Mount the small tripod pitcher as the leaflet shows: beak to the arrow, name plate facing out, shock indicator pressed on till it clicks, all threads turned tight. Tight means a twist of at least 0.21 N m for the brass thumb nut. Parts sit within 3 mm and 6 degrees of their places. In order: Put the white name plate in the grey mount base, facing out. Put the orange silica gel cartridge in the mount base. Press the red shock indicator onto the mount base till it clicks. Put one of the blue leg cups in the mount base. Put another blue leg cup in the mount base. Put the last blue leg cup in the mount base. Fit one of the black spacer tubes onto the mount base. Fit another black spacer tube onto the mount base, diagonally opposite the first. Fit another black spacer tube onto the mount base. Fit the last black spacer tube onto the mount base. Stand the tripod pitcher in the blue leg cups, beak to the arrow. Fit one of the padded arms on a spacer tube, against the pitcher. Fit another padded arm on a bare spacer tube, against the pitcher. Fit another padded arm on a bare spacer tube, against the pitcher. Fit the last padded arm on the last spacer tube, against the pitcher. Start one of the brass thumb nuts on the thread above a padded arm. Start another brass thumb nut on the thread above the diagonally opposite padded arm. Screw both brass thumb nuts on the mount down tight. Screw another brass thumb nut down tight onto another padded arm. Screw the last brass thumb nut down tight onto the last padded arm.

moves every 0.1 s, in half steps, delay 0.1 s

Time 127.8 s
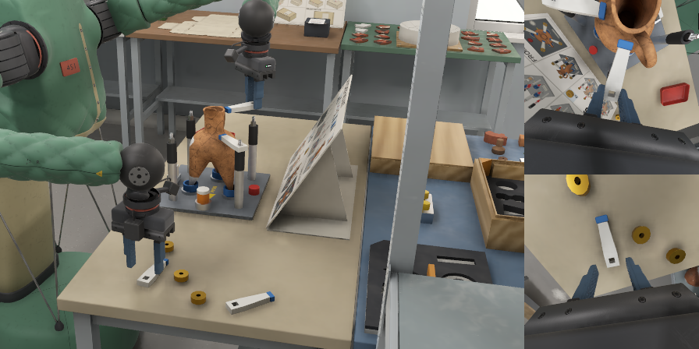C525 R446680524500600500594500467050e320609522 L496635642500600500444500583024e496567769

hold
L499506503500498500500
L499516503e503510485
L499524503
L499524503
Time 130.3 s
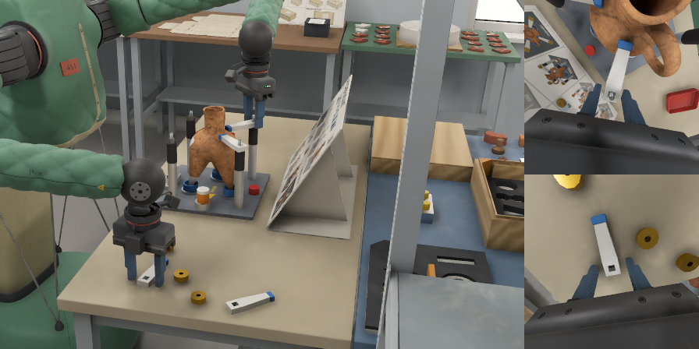C525 R446688524500600500594500466048e321611522 L496648642500600500443500582036e498572768

R499496503499500498462
hold
hold
hold
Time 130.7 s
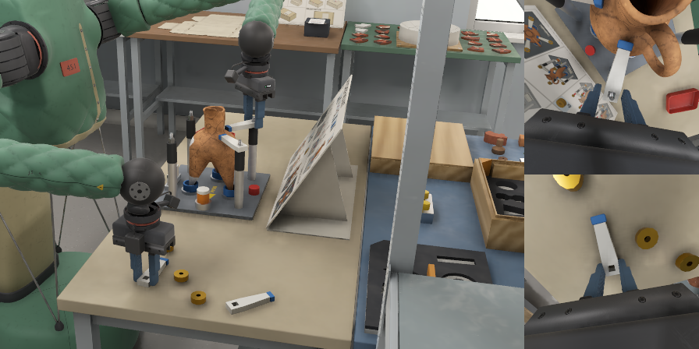C525 R446688524500600500594500466025e320611522 L496648642500600500443500582036e498572768

hold
R497482504 L499484503
R498464508 L499468503e497490490
R498444530498506501500 L501454506500498500500e494484494
R501428556500512500500 L506452515e495486503
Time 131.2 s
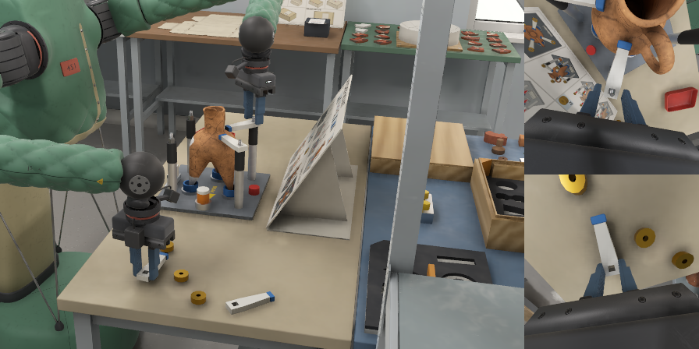C525 R446683525500600500594500466025e320610522 L496644642500600500443500582036e498571768

R502424583501516502500 L522466536500494500500e498494522
R505422600501520502500 L539484559500490500517
R505424609501522502500e536476499 L556506581500488500500
R503424610500522500500e536476499 L563522595500486500500
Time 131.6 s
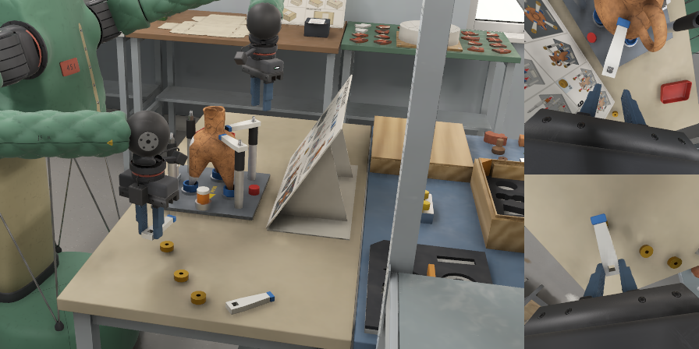C525 R446668542500600500589500454025e321608522 L502638651500600500438500579036e497567775

R501426606500522500500e538474499 L566528601500484500500
R502424604501520502500e547474499 L565534599500484500500
R502420599503520501500e551468502 L564540597500484500500
R503416601503520501500e554462502 L566550596499484498500
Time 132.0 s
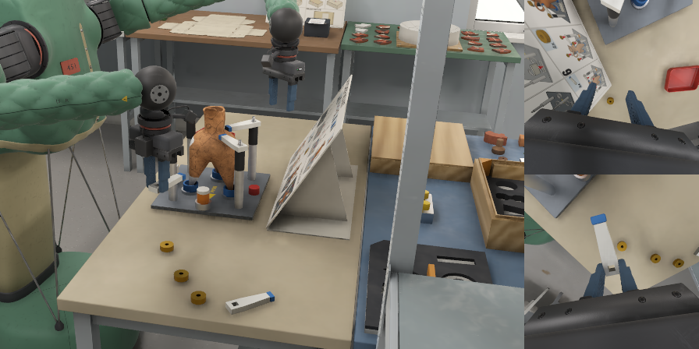C525 R447653564500600499581500441025e327603522 L516645671499600500430500571053e497572793

R502414599500520500500 L562562592500484500500
R503410601500520500500 L559570586502486499500
R502416599503520501500 L548582572502488499500e502544533
R502420599503522501500 L538590557499490498500e505548522
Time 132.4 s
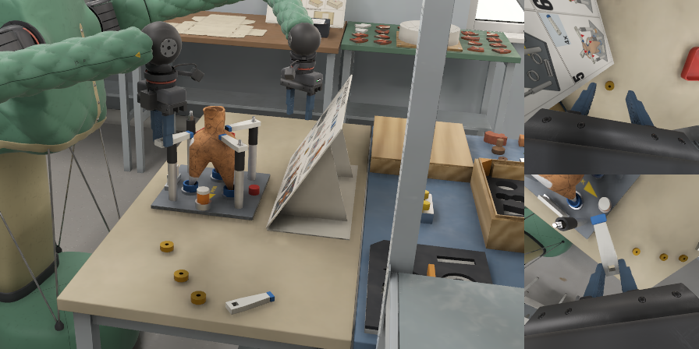C525 R448635584500600499571499430025e337594523 L530659690500600500423500563053e495580809

R502432599500522500500 L524584539499494498500e508546510
R503450594500520500500 L511570524e510542497
R502478579500514500500 L503548510e509528488
R500506559503510501500 L500528504
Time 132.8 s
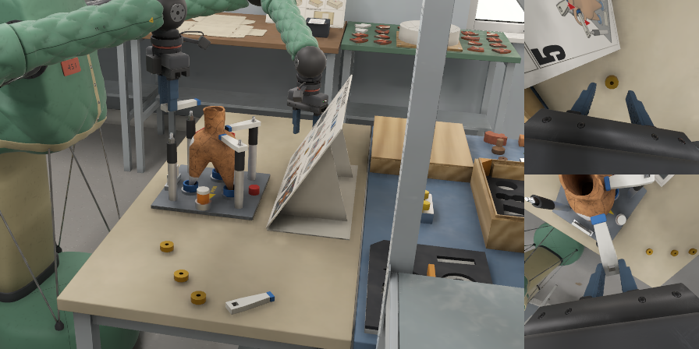C525 R449623604500600499560500420025e349584525 L534677697500600500420500560053e496588813

R498536530503506501500 L498510501
R498552513
R497544504e508514498
R499528503
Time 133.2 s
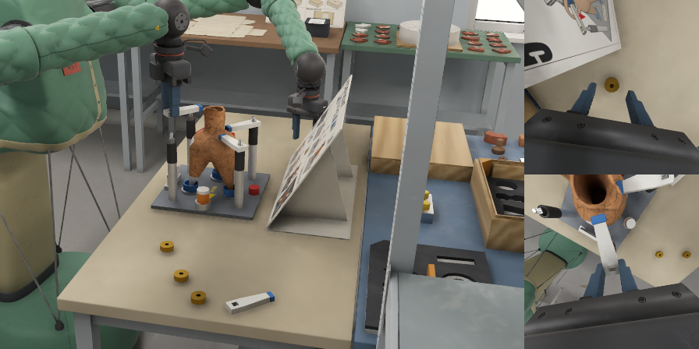C525 R449632610499600500557501418025e355584526 L534679697500600500420500561053e496590813

R499510503 L499498503
hold
R499498503
hold
hold
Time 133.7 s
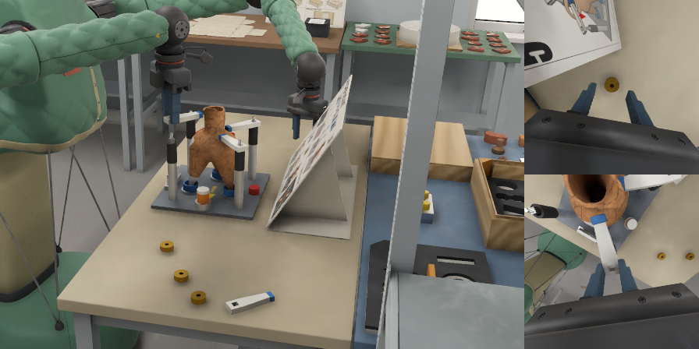C525 R449634610499600500557501418025e355585526 L534680697500600500420500561053e496590813

hold
R496508502
R496518502
R496526502499502498500
R499526503
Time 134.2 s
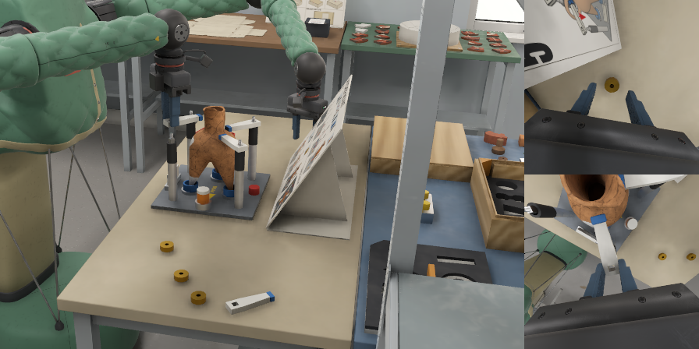C525 R448637609499600500557501418025e354586526 L534679697500600500420500561053e496590813

R499526503
R499522503
R499522503
R497522504
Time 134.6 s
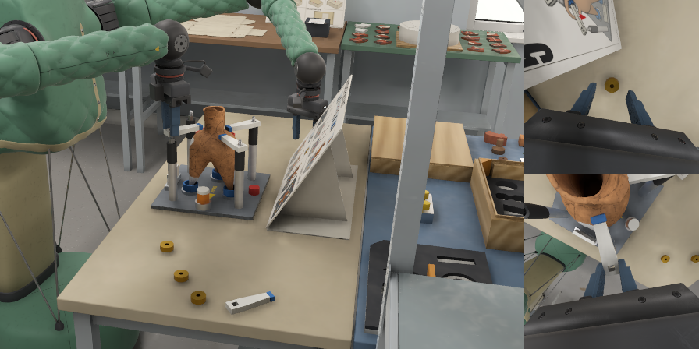C525 R449643609500600500556500417025e354589525 L534679697500600500420500561053e496590813

R496518502
R498510501
R499504503
Re514496504
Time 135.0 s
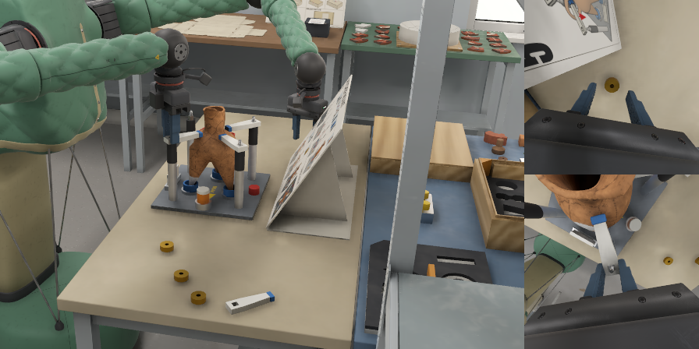C525 R448647609500600500556500417025e355591525 L534679697500600500420500561053e496590813

R499498503
hold
R499498503500500500512
hold
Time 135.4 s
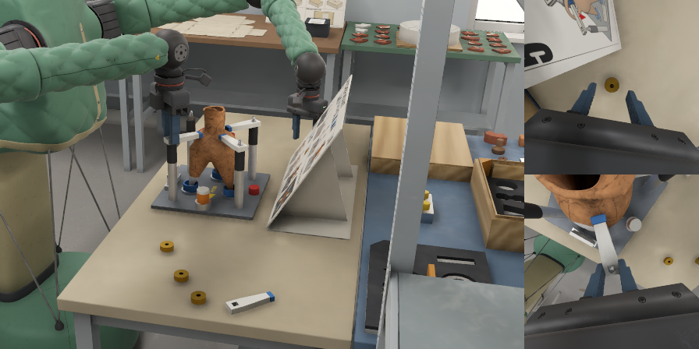C525 R448647609500600500556500417025e355590525 L534679697500600500420500561053e496590813

hold
hold
R497494504
R497480504
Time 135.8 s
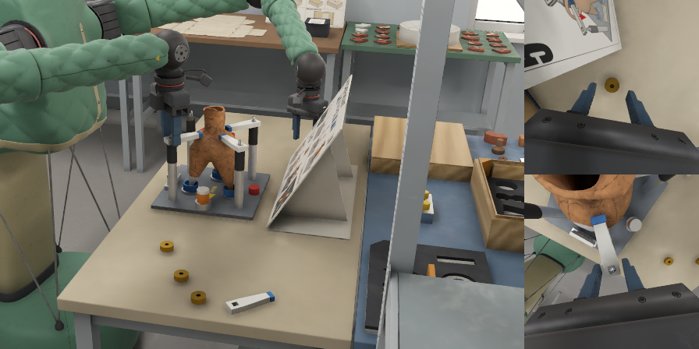C525 R449647609500600500556500417037e355590525 L534680697500600500420500561053e496590813

R498466501
R503452494
R507448480
R519462451e491494500
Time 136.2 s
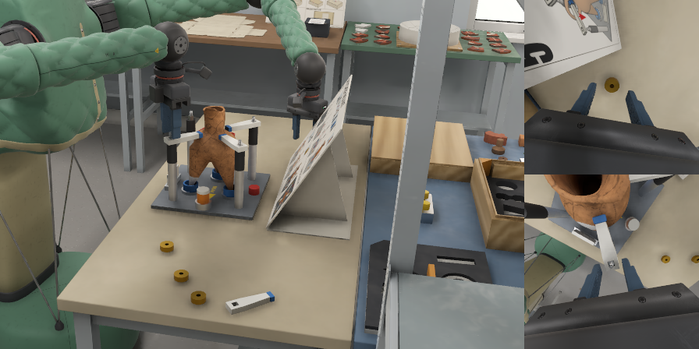C525 R449642609500600500556500417037e354588525 L534679697500600500420500561053e496590813

R530482422498502501513e487504498
R540506398498504501500e485518494
R544526389500504500500e490524494
R544540385500504500500e493524495
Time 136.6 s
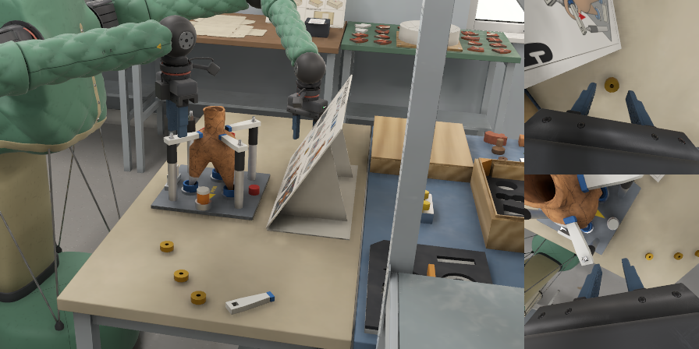C525 R455638594500600500555500417043e349589524 L534679697500600500420500561053e496590813

R546546384
R545550386497504499500
R546552388
R543554387499504498500e521518500
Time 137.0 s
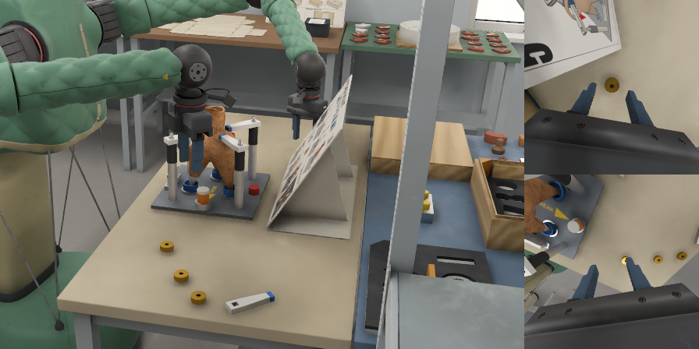C525 R465647569499600501553501415050e347594523 L534679697500600500420500561053e496590813

R543554390499504498500e526512502
R544556389
R544556389497504499500
R544554389
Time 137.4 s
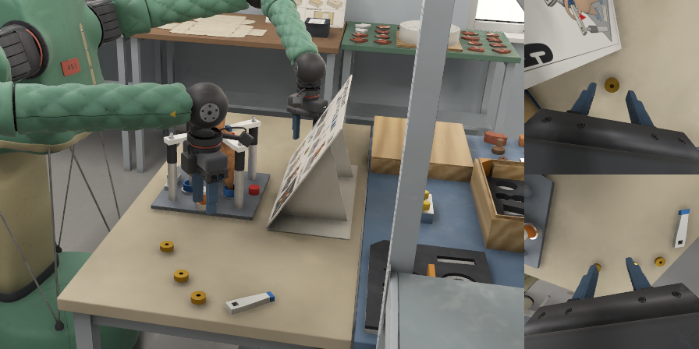C525 R474659545499600501551501414050e349598523 L534679697500600500420500561053e496590813

R544552389499504498500e557514508
R543550392e560510510
R543548395496504497500
R535538415
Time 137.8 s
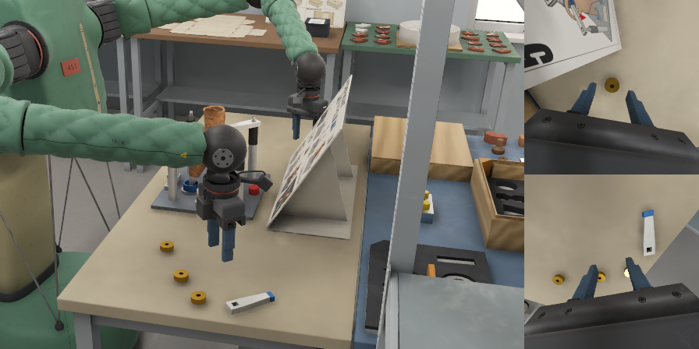C525 R483671521499600501549502413050e357601524 L534680697500600500420500561053e496590814

R528530430497502499500
R519520455
R512512475
R504504491
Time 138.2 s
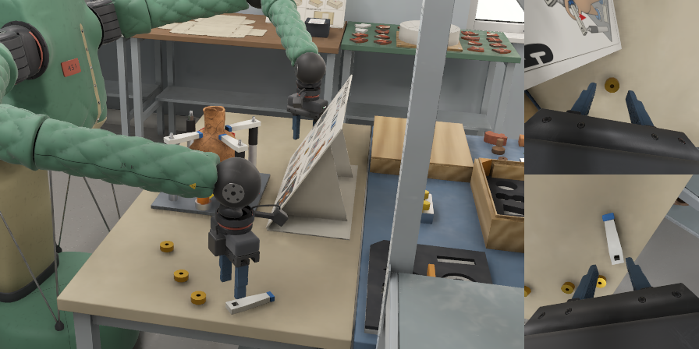C525 R490679505499600500548501412050e366604526 L534680697500600500420500561053e496590814

R502500499
R501498502
hold
hold
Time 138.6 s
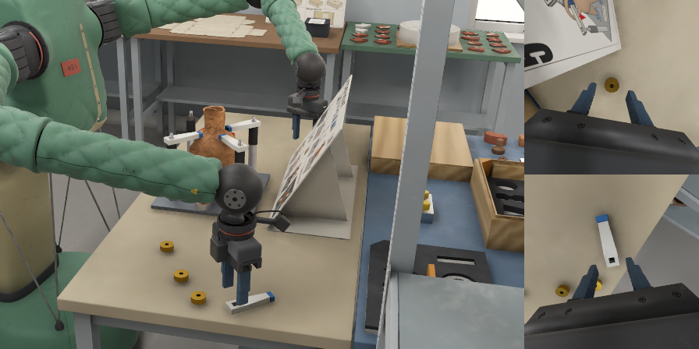C525 R490680504499600500548500412050e366604526 L534679697500600500420500561053e496590814

hold
R499504503
R499514503500502500500
R499524503
R500528500
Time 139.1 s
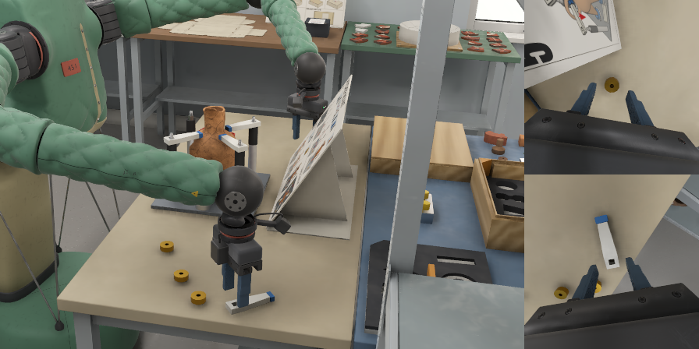C525 R491682504499600500547500412050e367605526 L534679697500600500420500561053e496590814

R500522500
R499512503e522506506
hold
hold
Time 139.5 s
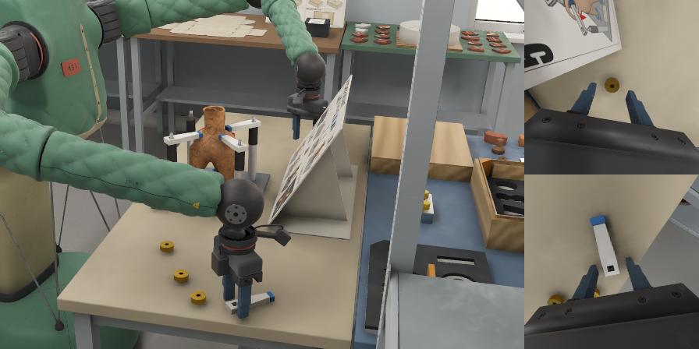C525 R491688504499600500547500412050e368607526 L534680697500600500420500561053e496590814

hold
R498496501500500500460
R498496501500500500460
R499496503500500500460
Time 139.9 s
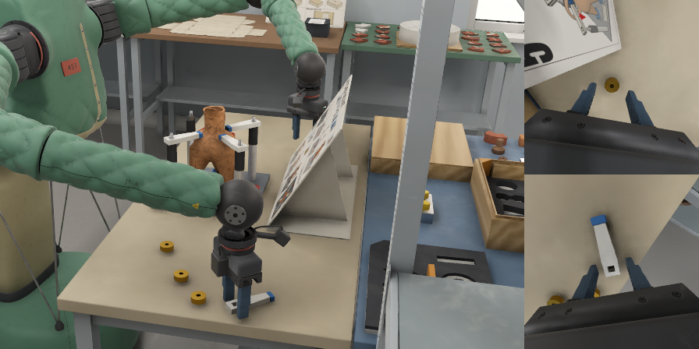C525 R491688504499600500547500412049e368606526 L534679697500600500420500561053e496590814

R499496503500500500460
hold
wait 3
R497482504
R498466508499502498500
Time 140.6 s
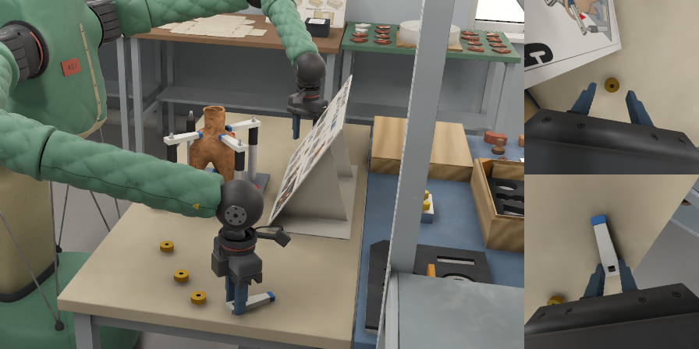C525 R491688504499600500547500412025e368606526 L534679697500600500420500561053e496590814

R494442522499506498500
R490424540500512500500e501476502
R483416564500518500500
R479420582500522500500
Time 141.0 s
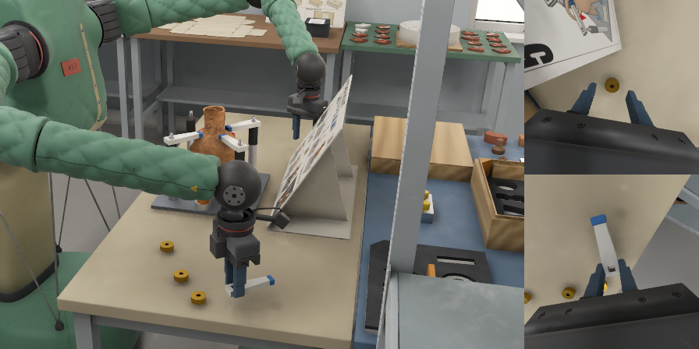C525 R490678508500600500543500410025e364603525 L534679697500600500420500561053e496590814

R477430595501526502500
R477436599501528502500e494480501
R475440600501528502500e496478502
R474440603503528501500e499478503
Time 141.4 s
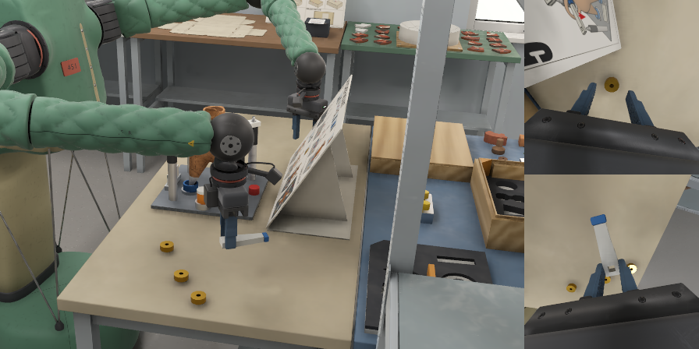C525 R485662529500600499523499403025e357597524 L534679697500600500420500561053e496590814

R476442602503528501500
R475442605500530500500
R474442603500530500500
R475442605501530502500e517478507
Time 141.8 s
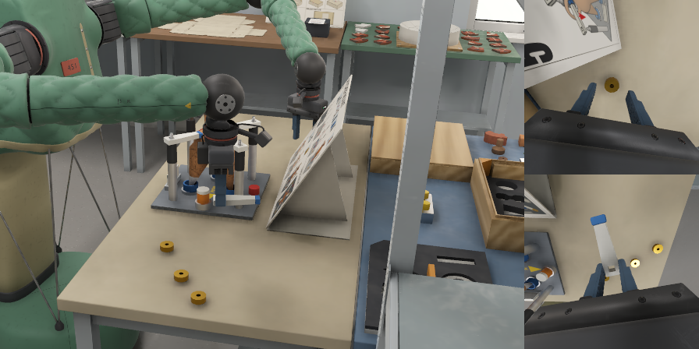C525 R480651547500600499505499400025e355594525 L534679697500600500420500561053e496590814

R475442605503528501500e523476508
R476444606503528501500e525474509
R475446605501528502500e528474510
R474446603501528502500e532470512
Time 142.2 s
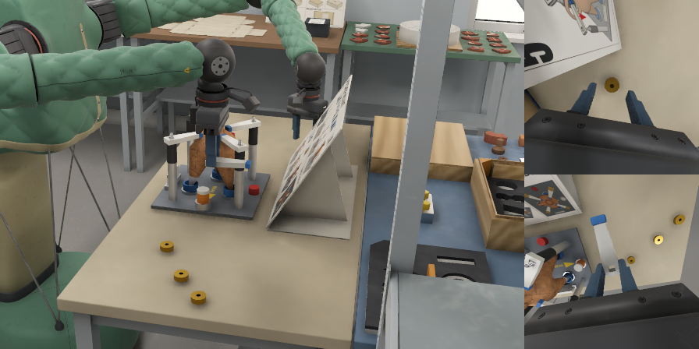C525 R475640569500600500484500401025e356589525 L534679697500600500420500561053e496590813

R475448605500530500500e533466514
R474448607500530500500
R474452607500530500500
R474456610503530501500
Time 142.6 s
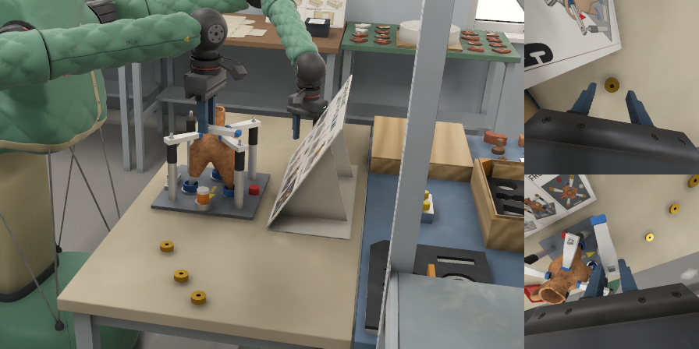C525 R470630590500600499463499407025e360582528 L534680697500600500420500561053e496590813

R474462610503530501500e549462523
R474466610500530500500e551456527
R474472615500532500500e556456531
R474480615502532499500e559462534
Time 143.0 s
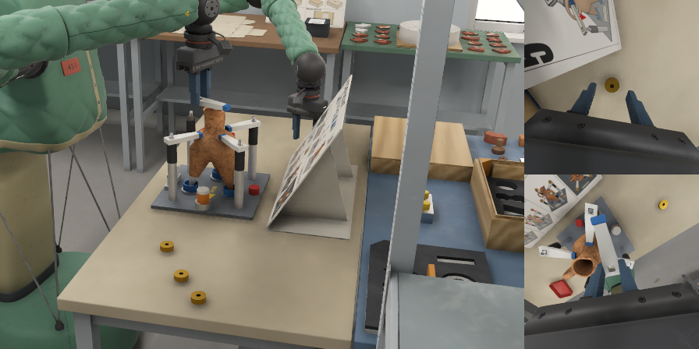C525 R465622613500600499444499417025e368573532 L534679697500600500420500561053e496590813

R473492613503530501500e562466534
R472504611501530502500e567464539
R474524603500530500500e567472539
R478538589502526499500e561486533
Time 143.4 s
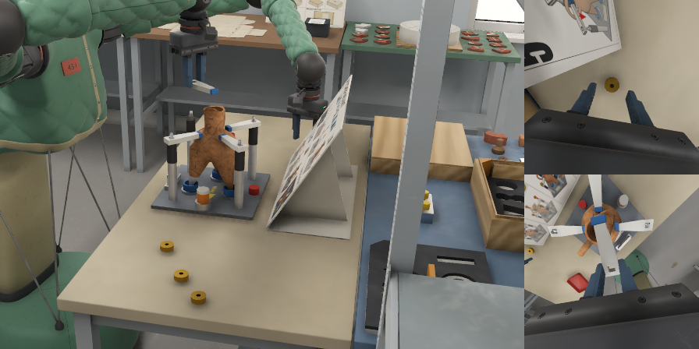C525 R459621639500600499424499435025e382562541 L534679697500600500420500561053e496590813

R485550561502516499500e551504522
R490554533500508500500e540516510
R495542512e526522502
R496526502e516518500
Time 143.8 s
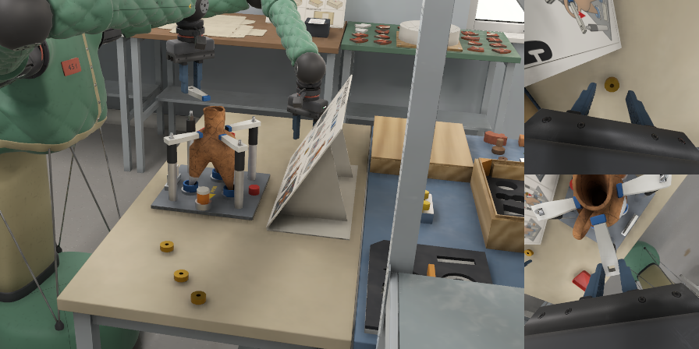C525 R456631650500600499418499443025e389562544 L534680697500600500420500561053e496590813

R497512499502500499500e506512499
R498504501e507508501
Re510510501
hold
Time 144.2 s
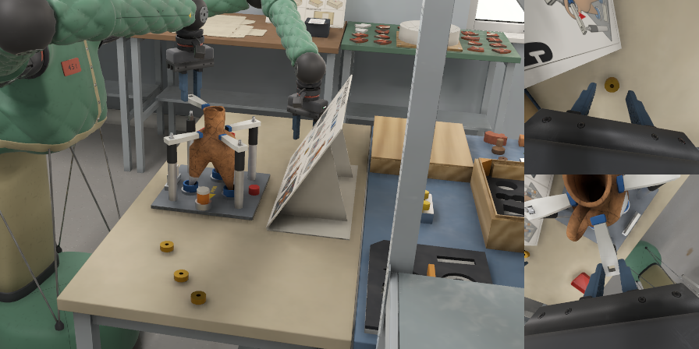C525 R456635650500600500418500443025e389564544 L534679697500600500420500561053e496590813

hold
hold
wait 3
R497498499
hold
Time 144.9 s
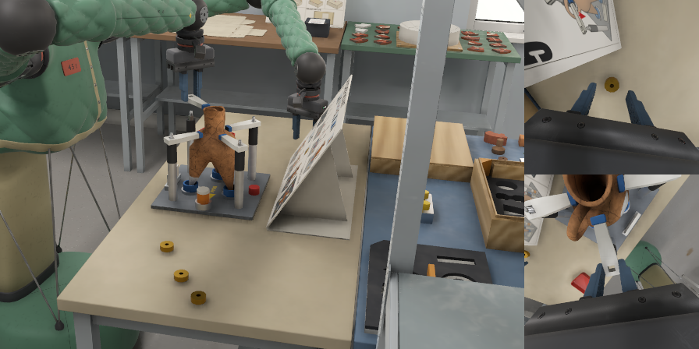C525 R456635650500600500418500443025e390564544 L534679697500600500420500561053e496590813

R497498499
hold
hold
R498508501
R498518501
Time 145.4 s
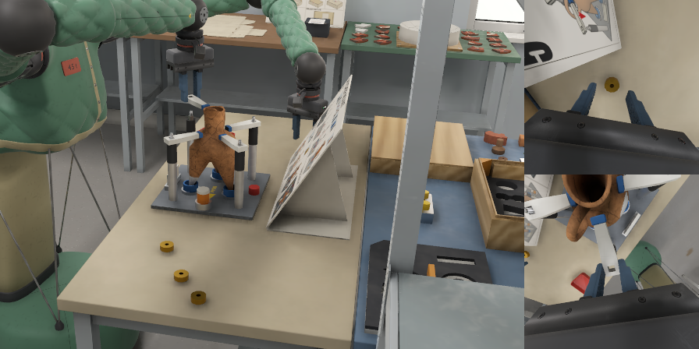C525 R456635650500600500418500443025e389565544 L534680697500600500420500561053e496590813

R496526502
R498526501
R498526501
R496524502
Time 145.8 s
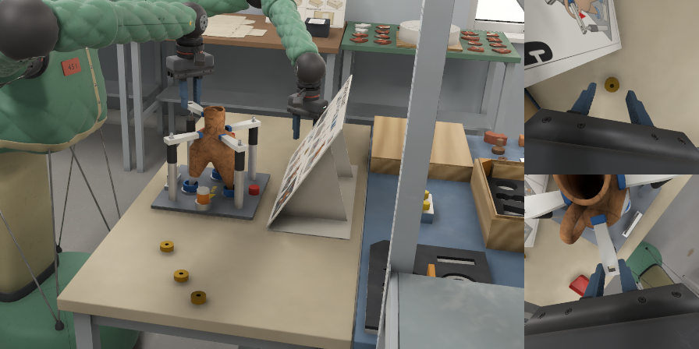C525 R456640650500600500418500443025e391567543 L534680697500600500420500561053e496590813

R496522502e514512504
R498522501e514510504
R498518501
R498510501
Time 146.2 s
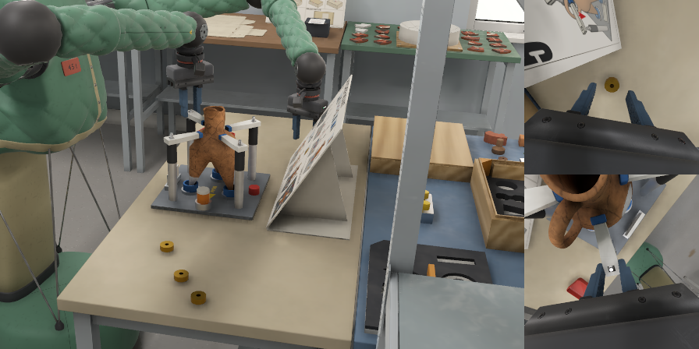C525 R456646650500600500418500443025e392569543 L534679697500600500420500561053e496590813

R498504501
hold
hold
R498500501500500500512 L498506501
L497518499
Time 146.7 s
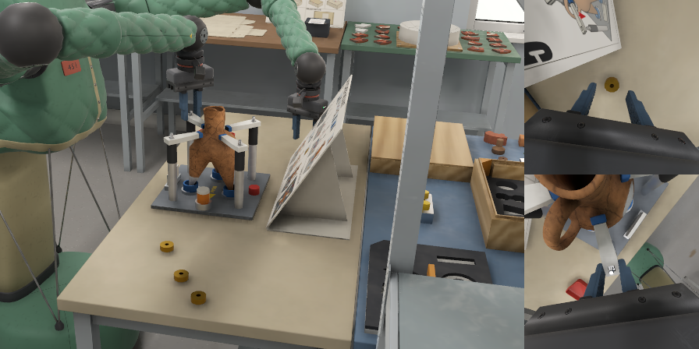C525 R456647650500600500418500443025e392570543 L534679697500600500420500561053e496590813

L497528499
R498498501 L498532501
L496524502
L496514502500498500500
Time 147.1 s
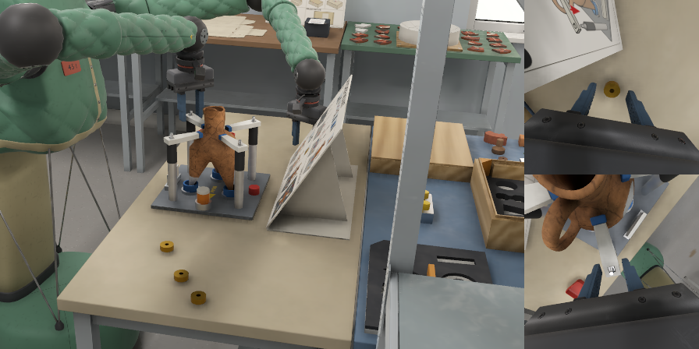C525 R456648650500600500418500443037e392570543 L534685697500600500420500561053e497593813

hold
hold
L498498501500500500460
L498498501500500500460
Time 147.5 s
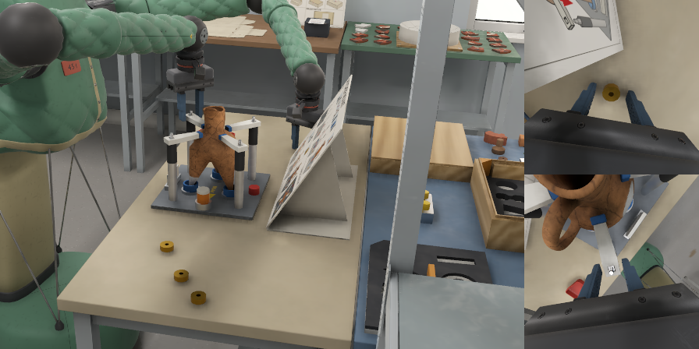C525 R456647650500600500418500443037e392570543 L534687697500600500420500560053e497594812

L498498501500500500460
L498496501500500500463
hold
hold
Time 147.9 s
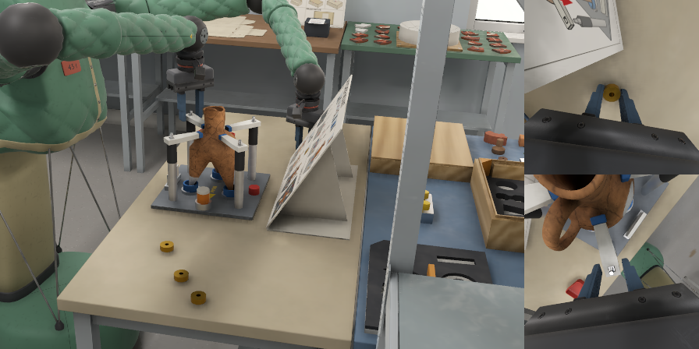C525 R456647650500600500418500443037e392570543 L534687697500600500420500560027e497594812

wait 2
R498482501 L498482501
R497466499 L497464499e501490490
R498446492500494500500 L496436497e498474492
R496436480500486500500 L492412490e497466490
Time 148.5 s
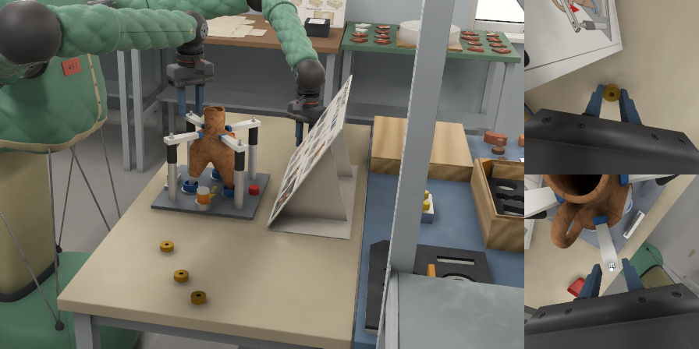C525 R456643650500600500418500443037e391569543 L534683697500600500420500560027e497593813

R496436455500472500500 L477398470e500460475
R495448432500458500517 L461400446e504458457
R494464414500448500500 L447410424e508462436
R494478410498444501500 L439424413e510464426
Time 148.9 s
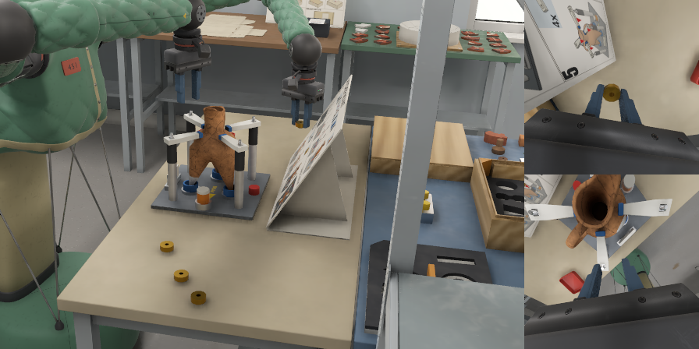C525 R455631639500600500434500425043e381568539 L529663689500600500420500560027e496583810

R496490409498444501500 L434432408
R496500409500442500500 L431434408
R494510410500442500500e443546472 L432434409
R493516413497444499500e449540478 L435434410
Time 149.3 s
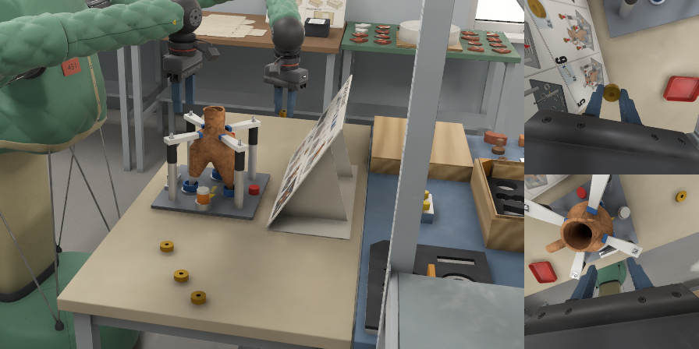C525 R455631619500600501470501405054e367577531 L515649669500600500420500560027e497574795

R494524414497444499500e450540479 L436430412
R495532416498446501500 L439432417
R496540418500446500500 L446440431e493472424
R496546418499446498500 L458450443e492476431
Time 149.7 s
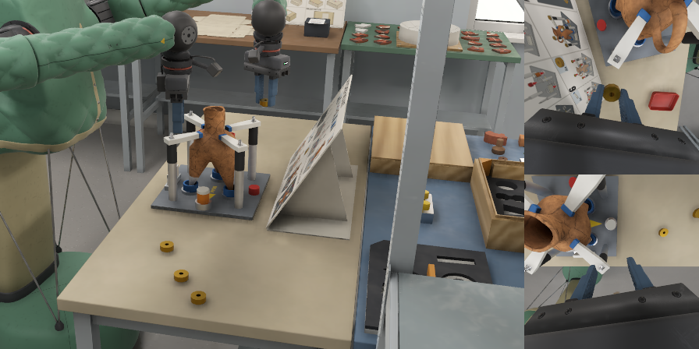C525 R454637600499600500510500400054e354585526 L502636651500600500420500560027e496566779

R495550421499448498500 L469466460
R495554423497448499500 L479484478
R496562422498448501500 L491502491
R495562425500452500500 L497512499
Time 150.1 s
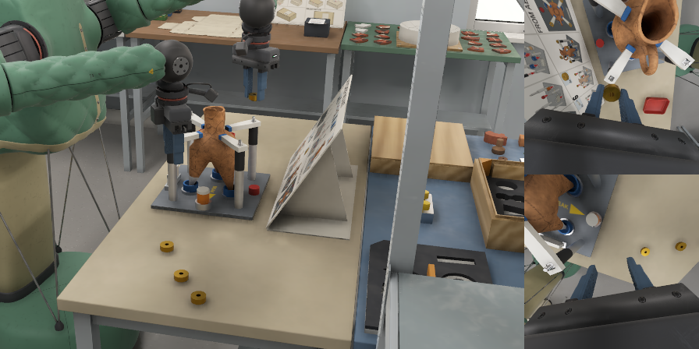C525 R453649583500600500547500412054e343595523 L496630643500600500420500560027e494561769

R496566427499454498500e470528496 L499512503
R495570428499454498500
R494570430497454499500
R496572434497456499500
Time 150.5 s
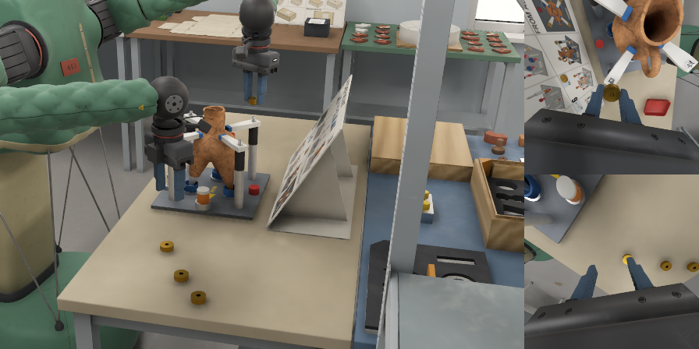C525 R452664567500600500574500433054e335601522 L496632642500600500420500560027e495563769

R497560449500466500500
R497552461500474500500
R498534476499484498500
R498522488499492498500
